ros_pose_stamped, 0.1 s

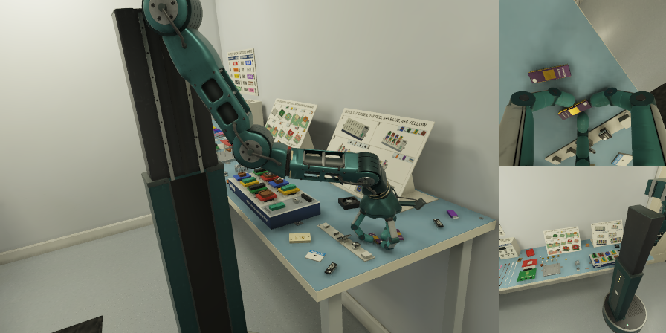R 291 392 0, 0 0 -100, 24 -97 0, 28, tips 0 -23 137, 19 11 137, -19 11 136. Base. Camera 840 -207 509, -86 39 -32, 44 89 -11
pose: {position: {x: 0.2913, y: 0.3919, z: 0.0004}, orientation: {x: 0.993, y: 0.122, z: 0.001, w: 0.000}}
gripper: {position: 0.0280}
thumb: {thumb_x: 0.0000, thumb_y: -0.0225, thumb_z: 0.1366}
index: {index_x: 0.0192, index_y: 0.0111, index_z: 0.1366}
middle: {middle_x: -0.0193, middle_y: 0.0111, middle_z: 0.1362}
base: {forward: 0.0000, left: 0.0000, turn_left: 0.000}

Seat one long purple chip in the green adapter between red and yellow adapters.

pose: {position: {x: 0.2913, y: 0.3919, z: 0.0005}, orientation: {x: 0.993, y: 0.121, z: 0.001, w: 0.000}}
gripper: {position: 0.0218}
thumb: {thumb_x: 0.0000, thumb_y: -0.0175, thumb_z: 0.1366}
index: {index_x: 0.0157, index_y: 0.0091, index_z: 0.1365}
middle: {middle_x: -0.0163, middle_y: 0.0096, middle_z: 0.1362}
base: {forward: -0.0001, left: 0.0000, turn_left: 0.000}
